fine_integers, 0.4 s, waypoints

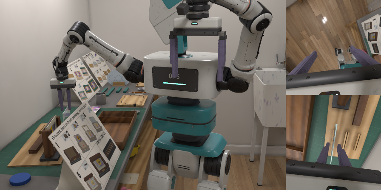R 60 -682 140, 0 0 -100, 47 -88 0, 30. L 466 204 479, 0 0 -100, 0 -100 0, 128. Base. Camera 1379 509 704, -85 -45 -28, -46 89 -4
5971,-68239,13959,-30455,-7578,1,2979,46555,20355,47915,31415,0,9,12800,0,0,0

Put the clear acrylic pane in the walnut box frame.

5971,-68234,14160,-30457,-7572,4,0,46556,20355,47912,31415,0,8,12800,-1,1,3
